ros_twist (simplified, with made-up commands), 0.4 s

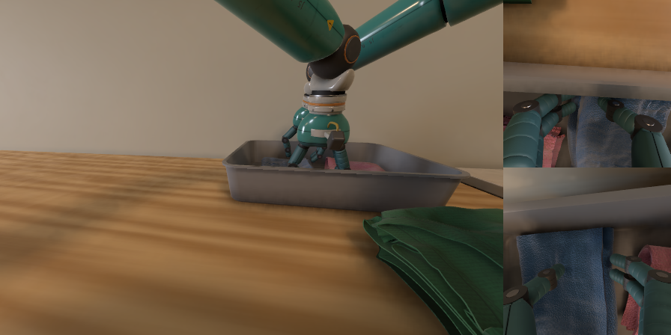R 707 -249 55, 30 1 -95, -30 -95 -10, 60, tips 0 -39 145, 12 39 146, -12 38 146. L 513 -198 36, 13 -5 -99, 30 95 -1, 28, tips 0 23 145, 12 -22 146, -12 -22 146. Base. Head -9 17. Camera 191 -14 181, 94 -14 -30, -15 -99 0

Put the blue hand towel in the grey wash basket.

right_twist: {linear: {x: 0.000, y: 0.000, z: 0.000}, angular: {x: 0.00, y: 0.00, z: 0.00}}
right_gripper: {position: 0.061}
right_thumb: {thumb_x: 0.000, thumb_y: 0.000, thumb_z: 0.000}
right_index: {index_x: 0.000, index_y: 0.000, index_z: 0.000}
right_middle: {middle_x: 0.000, middle_y: 0.000, middle_z: 0.000}
left_twist: {linear: {x: 0.001, y: 0.000, z: -0.002}, angular: {x: -0.01, y: 0.06, z: 0.00}}
left_gripper: {position: 0.015}
left_thumb: {thumb_x: 0.000, thumb_y: -0.012, thumb_z: 0.000}
left_index: {index_x: 0.000, index_y: 0.007, index_z: 0.000}
left_middle: {middle_x: 0.000, middle_y: 0.009, middle_z: 0.000}
cmd_vel: {linear: {x: 0.000, y: 0.000}, angular: {z: 0.000}}
head: {pan: 0.00, tilt: 0.00}
